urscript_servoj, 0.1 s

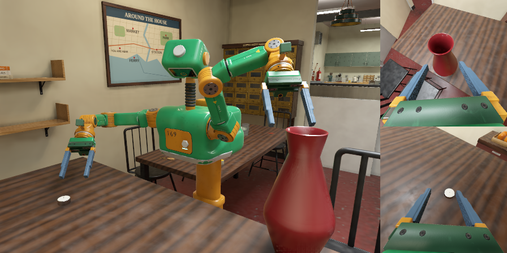R joints 78 67 -70 108 -90 46 -3, 480 -145 79, 60 53 -60, 66 -75 0, 65. L joints 140 -2 58 92 78 97 -70, 265 456 295, 55 41 -72, 57 -82 -3, 80. Torso joints 860. Camera 871 628 414, -77 -60 -22, -61 79 0
servoj([1.3603, 1.1706, -1.2253, 1.8774, -1.5646, 0.8114, -0.0467]) # right
rq_move(48) # right
servoj([2.4359, -0.0400, 1.0072, 1.5977, 1.3561, 1.6988, -1.2240]) # left
rq_move(0) # left
set_torso([0.860])

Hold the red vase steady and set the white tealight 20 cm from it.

servoj([1.3382, 1.1577, -1.2535, 1.8727, -1.7016, 0.7745, 0.0827]) # right
servoj([2.4075, -0.0334, 1.0278, 1.6128, 1.4069, 1.6575, -1.1839]) # left
